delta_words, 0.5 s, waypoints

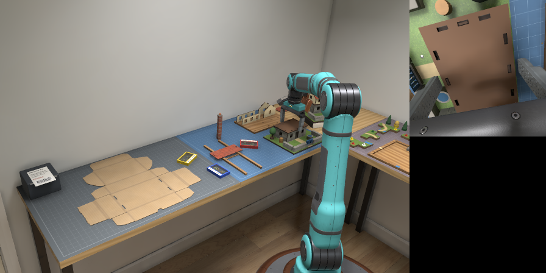R 456 870 1783, 0 100 0, -60 0 80, 110. Base. Camera 942, 1 47 88, 100 -3 0

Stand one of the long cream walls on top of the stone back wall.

R left 52 up 36 away 38 tipaway 0 close 61 B500500500
